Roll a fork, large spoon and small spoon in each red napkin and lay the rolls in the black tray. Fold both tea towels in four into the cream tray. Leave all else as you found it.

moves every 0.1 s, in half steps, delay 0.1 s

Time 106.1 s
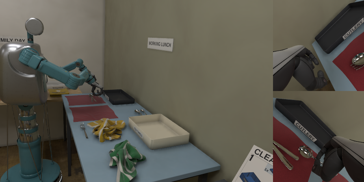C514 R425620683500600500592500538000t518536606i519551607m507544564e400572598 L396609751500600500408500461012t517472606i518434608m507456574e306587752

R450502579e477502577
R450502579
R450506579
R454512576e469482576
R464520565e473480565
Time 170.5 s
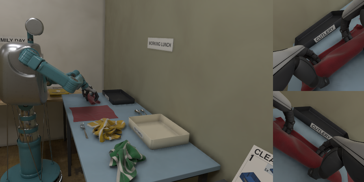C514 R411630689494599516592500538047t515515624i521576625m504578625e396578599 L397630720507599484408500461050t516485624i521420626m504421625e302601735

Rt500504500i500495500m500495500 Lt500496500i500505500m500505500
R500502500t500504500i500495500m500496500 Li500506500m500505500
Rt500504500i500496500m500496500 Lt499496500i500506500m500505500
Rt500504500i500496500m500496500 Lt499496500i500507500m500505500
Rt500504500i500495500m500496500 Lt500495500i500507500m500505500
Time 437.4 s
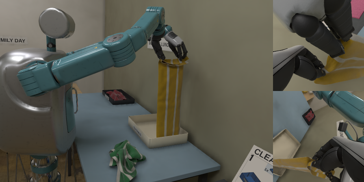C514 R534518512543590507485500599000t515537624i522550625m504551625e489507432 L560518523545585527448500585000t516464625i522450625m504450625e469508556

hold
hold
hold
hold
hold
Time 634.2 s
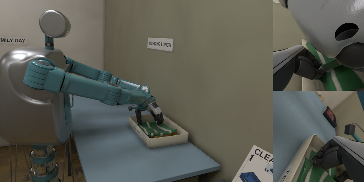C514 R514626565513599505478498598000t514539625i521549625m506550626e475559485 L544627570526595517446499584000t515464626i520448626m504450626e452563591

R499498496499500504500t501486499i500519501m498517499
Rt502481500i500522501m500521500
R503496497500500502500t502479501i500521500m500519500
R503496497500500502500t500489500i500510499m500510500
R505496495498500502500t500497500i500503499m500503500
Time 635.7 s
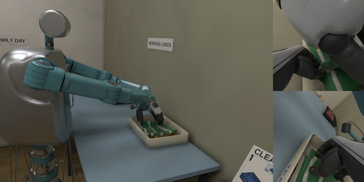C514 R515624563510599503478499598038t515520624i521574625m504573626e474558487 L544626570526595517446500584000t515464626i520448626m504450626e453563591

L500496500
L500494500
R502500502498500498500 L500488500e499490512
R503498503 L498484500e499488514
R503498503501500496500 L498480500e499488516
R503498503501500496500 L496478499498500502500
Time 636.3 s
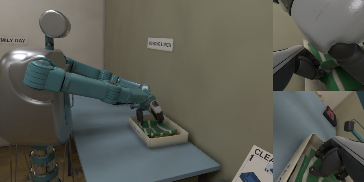C514 R516624563511599502478500598038t515520624i521574625m504573626e474558487 L544624570526595517446500584000t515464626i520448626m504450626e452561593

R504500501501500496500 L498476500
R503498503501500496500 L498476498
R504498501501500496500 L496476499
R506498501501500496500 L496476499
R506498501 L498478500
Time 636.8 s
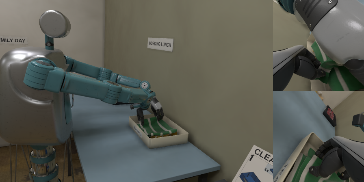C514 R517624564515599503478500598038t515520624i521574625m504573626e475558486 L543617569525595516446500584000t515464626i520448626m504450626e452558597

R503498503500500498500 L500484500500500502500
L500488500
R500500502500500498500 L498490498
hold
hold
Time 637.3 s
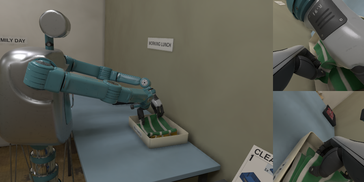C514 R517623564516599504478500598038t515520624i521574625m504573626e475558486 L543614569524596516446500584000t515464626i520448626m504450626e452557598

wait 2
R500502498
R500504498
R500508500502500500500
R500510500504500501500
R500512500504500501500
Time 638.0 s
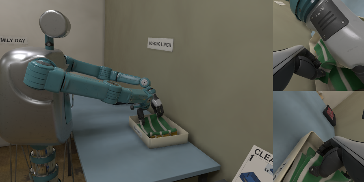C514 R517624564516599504478500598038t515520624i521574625m504573626e475558486 L543614569524596516446500584000t515464626i520448626m504450626e452557598

R502512498504500501500
R500512500504500501500
R500510500
R500508500502500502500
hold
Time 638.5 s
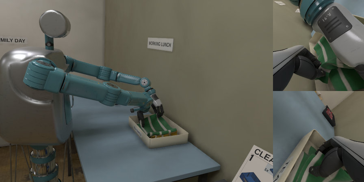C514 R517627564515599507478496598038t515520624i521574625m504573626e473561487 L543614569524596516446500584000t515464626i520448626m504450626e452557598

hold
hold
R500502500502500500500
R500502498504500501500
R500504498506500501500
R500504498506500501500
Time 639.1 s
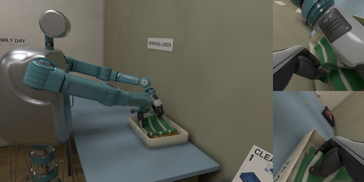C514 R517628564514599509478495597039t515520624i521574625m504573626e473561487 L543614569524596516446500584000t515464626i520448626m504450626e452557598

hold
hold
R503504497t500504500i500498500m500497500
R504504493t500506500i500496500m500494500
R504504493i500496500
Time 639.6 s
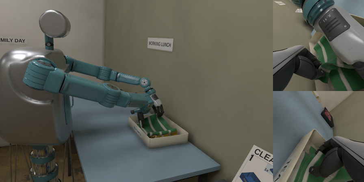C514 R518628564514598511478492597036t515522624i521573625m504572626e474562485 L543614569524596516446500584000t515464626i520448626m504450626e452557598

R504504493t500505500i500496500m500494500
R502504492t500504500i500496500m500494499
R502504492t500504500i500496500m500494499
R504504493t500504500i500496500m500494500
R504504493t500503500i500496500
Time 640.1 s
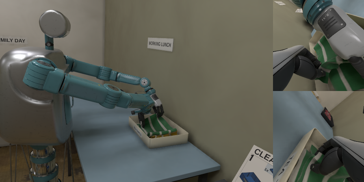C514 R518628562514598511479492597022t516529624i521567625m504564625e475562483 L543614569524596516446500584000t515464626i520448626m504450626e452557598

R504504493t499503500i500496500m500495500
R502504490t499503500i500496500m500494500
R504504491t499503500i500495500m500494500
R504504493t499503500i500495500m500494500
R501504494t499503500i500495500m500494499
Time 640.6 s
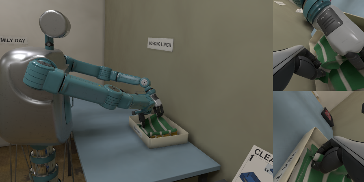C514 R519628560514598511478492597008t516535624i521561625m504556626e476563481 L543614569524596516446500584000t515464626i520448626m504450626e452557598

R501504494t499503500i500494500m500494499
Rt499503500i500494499m500494499
Rt499504500i500493499m500494499
Rt499500500i500492499
Rt500503499i500497499m500497498
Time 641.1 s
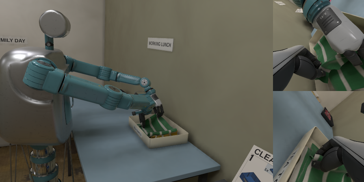C514 R519628560514598511478492597003t515536625i521557626m504551626e476563480 L543614569524596516446500584000t515464626i520448626m504450626e452557598

Rt501513496i499490496m501493497
Rt502524491i498485493m501491495
Rt503529488i498481491m501488494
hold
hold
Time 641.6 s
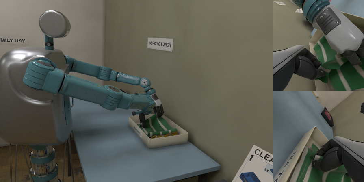C514 R519628559514598511478492597000t515536625i521553625m503550626e476563480 L543614569524596516446500584000t515464626i520448626m504450626e452557598

Ri497484493
hold
R500500500 L502498500
R498494500t503528488 L502494500
R498486498498500500500 L500490498
R498480498 L500488498
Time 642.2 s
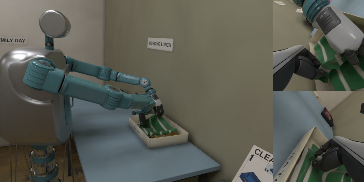C514 R519627559514598511478492597000t515536625i523551625m501550626e477562479 L543613569524596516446500584000t515464626i520448626m504450626e452556598

R497472497498500500500 L501484496
R497466497496500499500e516474481 L501480494500500498500
R499462496496500499500e516470483 L504480493
R499462496497500497500e516472483 L504482493
R499464496497502497500 L502482492500500498500
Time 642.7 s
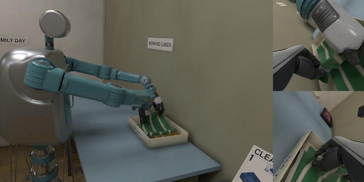C514 R519619558515599508479495598000t515537625i523551625m501550626e481556474 L543608568525595516446500584000t515464626i520448626m504450626e452554599

R499464496497502497500 L502480492
R499462496497502497500 L501478494502500498500
R499462496497500497500 L501478494
R499462494497500497500 L501480496500500498500
R499462494497500497500 L501480496500500498500
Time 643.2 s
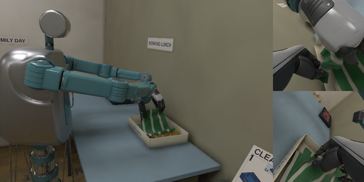C514 R519609557518598505479499598000t515537625i523551625m501550626e484549470 L544603566527595517446500584000t515464626i520448626m504450626e452551600

R501462494499500496500 L500478498500500498500
R501464494 L501478496
R501468494500502498500 L500482498500500498500
R501472496500500498500e505476489 L500486498
R501478496500500498500 L500488500502500498500
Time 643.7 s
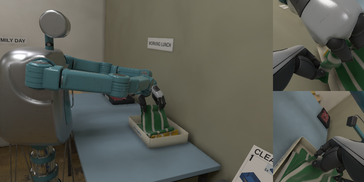C514 R519600556521598504480500598000t515537625i523551625m501550626e485545467 L544598565528594518446500584000t515464626i520448626m504450626e452550601

R500484498500500498500 L500490498e500488502
R500492498 Le500490502
hold
hold
hold
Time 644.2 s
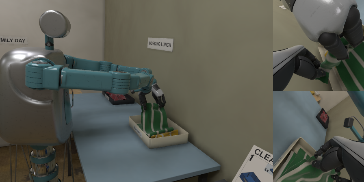C514 R519597555522597504480500598000t515537625i523551625m501550626e486542466 L544596565529594519446500584000t515464626i520448626m504450626e452548601

hold
R500492498 L500494498
R501486496500500498500 L501486496500500498500
R502476492 L504476493
R502470490500500498500 L504470491500500498500
R502460490501500496500 L505462489503500497500
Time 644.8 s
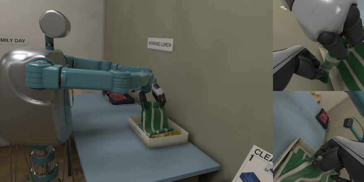C514 R520593554523597505480500598000t515537625i523551625m501550626e487539464 L545593564530594519446500584000t515464626i520448626m504450626e453546601

R500454490501500496500 L505456489
R500450490501500496500 L504450491503500497500
R500450490501500496500 L502450492503500497500
R499450494501500494500 L501450496503500497500
R498448498501500494500e498464489 L500450500503500497500
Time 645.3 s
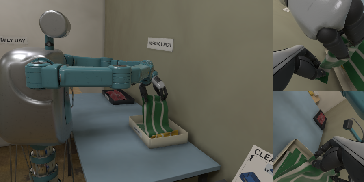C514 R520582551526596505480500598000t515537625i523551625m501550627e487534460 L546582562532592521446500584000t515464626i520448626m504450626e454541600

R498448500501500494500 L500448500501500496500
R496450499501500494500 L500450500501500496500
R496450499501500494500 L500450500503500497500
R498448500501500494500 L500450500503500497500
R498448500501500494500 L500450500e501470496
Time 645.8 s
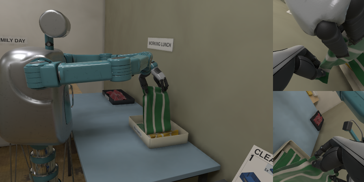C514 R520569551531595507480500598000t515537625i523551625m501550627e487526458 L546568562535591522446500584000t515464626i520448626m504450626e454534601

R498448500501500494500 L500452500503500497500e498468498
R496450501501500494500 L500450502503500497500
R495450503502500492500t504528488 L499450504503500497500
R495450505502500492500 L498450508501500496500
R494450509502500492500 L496452509501500496500
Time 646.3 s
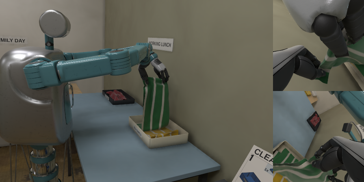C514 R519554551537592508480500598000t514537624i523551625m501551627e485518458 L545553562538589524446500584000t515464626i520448626m504450626e453526600

R494450511500502492500e489464512 L495452513503500497500
R491450512500502492500e487462512 L495452515503500497500
R491450514502500492500 L492452517
R490452516502500492500 L492454517501500496500
R490454518501500494500 L494456517
